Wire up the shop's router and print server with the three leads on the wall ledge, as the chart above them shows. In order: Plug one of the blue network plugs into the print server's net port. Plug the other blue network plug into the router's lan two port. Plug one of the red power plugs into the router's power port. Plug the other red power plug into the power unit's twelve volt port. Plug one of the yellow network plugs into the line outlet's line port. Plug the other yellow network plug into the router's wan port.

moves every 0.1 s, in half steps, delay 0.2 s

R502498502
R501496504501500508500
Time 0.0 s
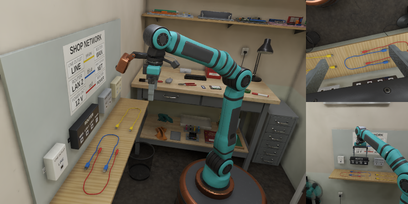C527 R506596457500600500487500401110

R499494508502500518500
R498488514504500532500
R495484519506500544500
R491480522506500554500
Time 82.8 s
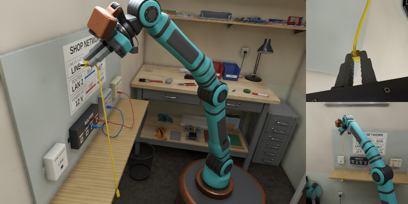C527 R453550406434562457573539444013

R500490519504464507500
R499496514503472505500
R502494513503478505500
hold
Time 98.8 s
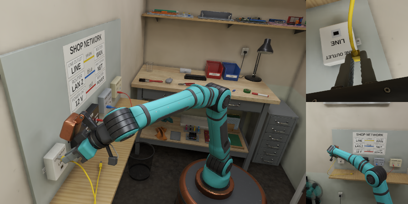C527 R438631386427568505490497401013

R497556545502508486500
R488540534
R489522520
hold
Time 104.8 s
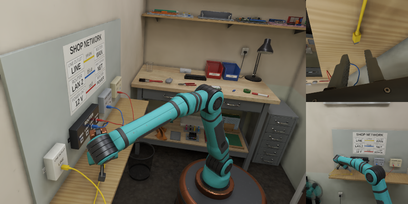C527 R456667430486576564406510467028

hold
R498512506500500494500
R495528513501500490500
R494540517502500488500
R496542518504500489500
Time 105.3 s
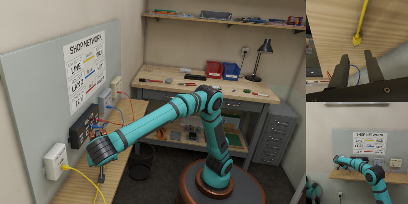C527 R456668431487576564406512467028

R498534516503500492500
R500528513
R501516509501500498500
R502508505
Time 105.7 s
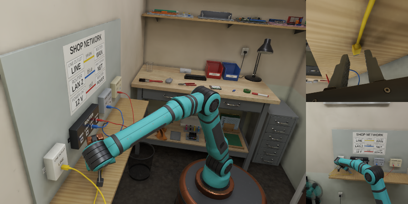C527 R455676433492575565407518467028

hold
R501500503
R501498503500500500472
hold
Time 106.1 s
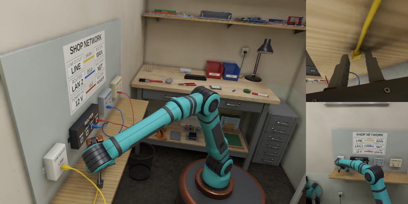C527 R455677434492575566407519467028

hold
hold
R503494503
R503486503
R502474507
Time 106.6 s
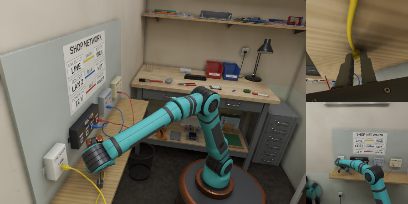C527 R455678434493575566407519467013

R499458508
R499458510
hold
hold
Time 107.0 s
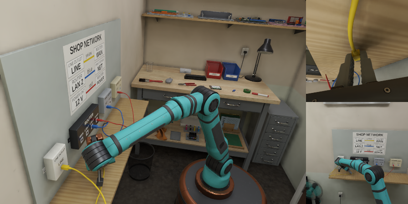C527 R455673435493575566407519467013

hold
hold
R499470502499490502500
R497446503499476504500
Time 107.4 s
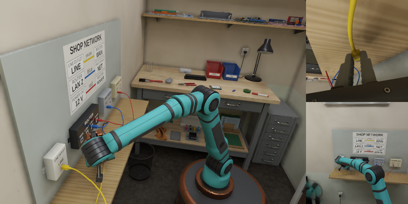C527 R455671435493575566407519467013

R492430504497460508500
R490432503495448511500
R488444503496440513500
R486452504495436513500
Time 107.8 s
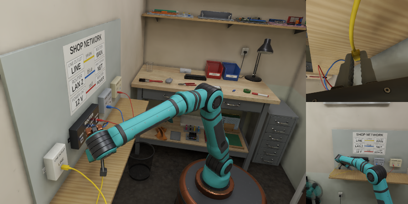C527 R453662436478575562415516450013

R486458502494432513500
R486458501491430511500
R486458500490430510500
R487458500490432510500
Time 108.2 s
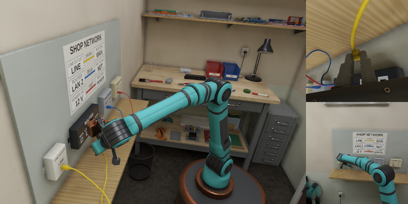C527 R451655436453575546439510422013

R488458500489436509500
R487460500488442508500
R478464504490454506500
R470472505493468504500
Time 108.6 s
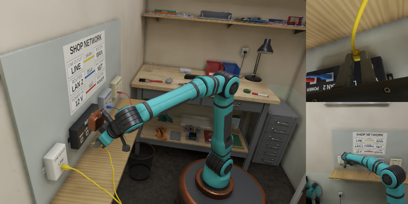C527 R448649435436574521471503404013

R475484506497482503500
hold
hold
hold
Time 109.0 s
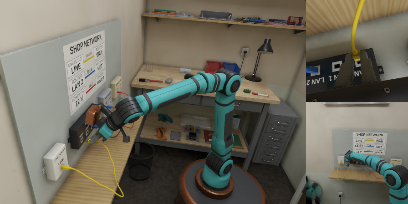C527 R444646436433574510485500401013

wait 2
R496496503
R492496503498498500500
R488498504
R488498504
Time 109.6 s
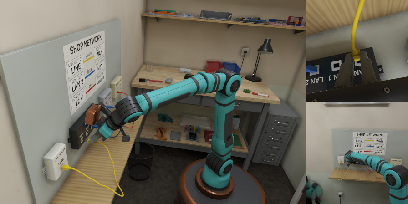C527 R443645436433573509485499401013

R488496504
R488496504
R490496503
R490496503
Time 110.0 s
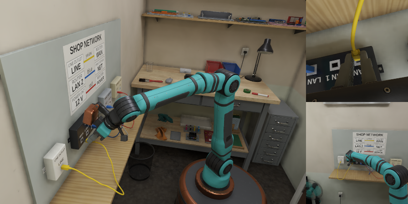C527 R441646436433573508486499401013

R490496503
R488496504
R488498504500500502500
R486498504501500504500
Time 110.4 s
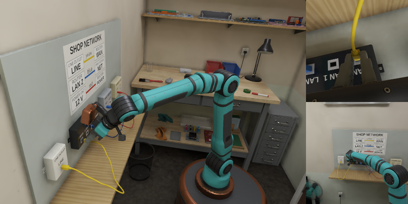C527 R439646437433574508486499401013

R486498504
R482498504
R480500505
R486500504499500504500
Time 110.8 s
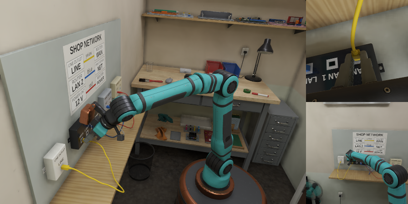C527 R438646437433574509486499401013

hold
R494498503
R498498502500500502500
R500498502
hold
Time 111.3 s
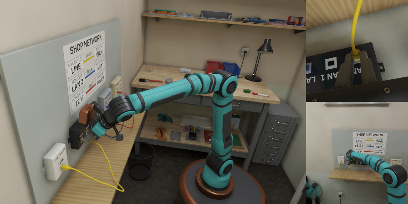C527 R437646437433574508486499401013

hold
R500498502500500502515
hold
R502498502
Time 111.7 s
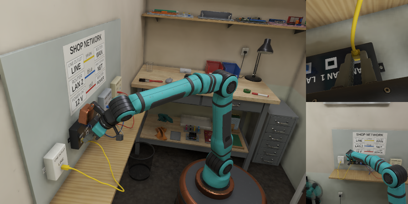C527 R437646437433573508486499401013

R504496501
hold
hold
hold
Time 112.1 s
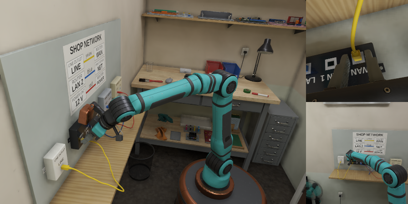C527 R437646437432573509486499401028

R523480505500500500503
R546460508500500500514
R573436518
R589420528500500498515
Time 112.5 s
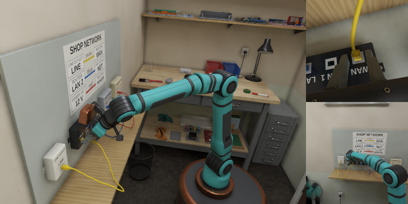C527 R438645437432573509486499401041

R598410539499500496500
R601404546499500496516
R604400552499500496500
R605398556501500496517
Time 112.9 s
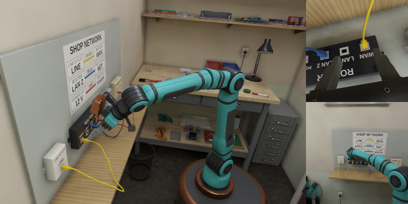C527 R453632442433574508486499401068

R605398558
R601400559501500496513
R595408558499502496500
R584418553499502496507
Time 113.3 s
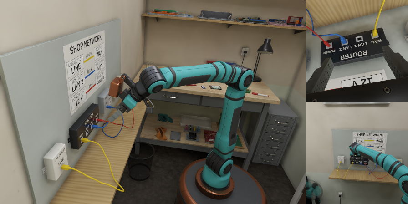C527 R470615451434575509486499401101

R569434543
R553448533502500498500
R533468519
R518484510500500498500
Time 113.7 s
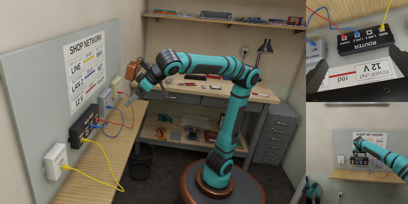C527 R483602459436576509486500401110

hold
hold
hold
R502496502
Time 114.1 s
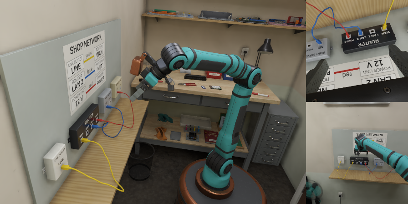C527 R486600461436577509486500401110

hold
hold
hold
hold
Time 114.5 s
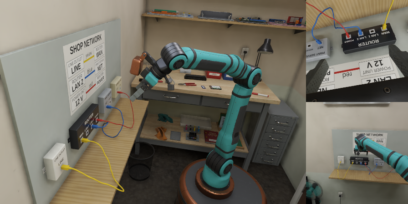C527 R486600461436577509486500401110

hold
hold
hold
hold
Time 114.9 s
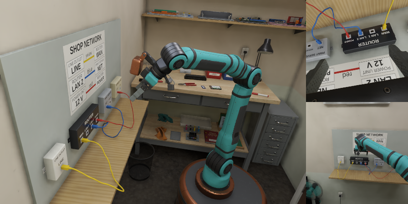C527 R486600461436577509486500401110

done
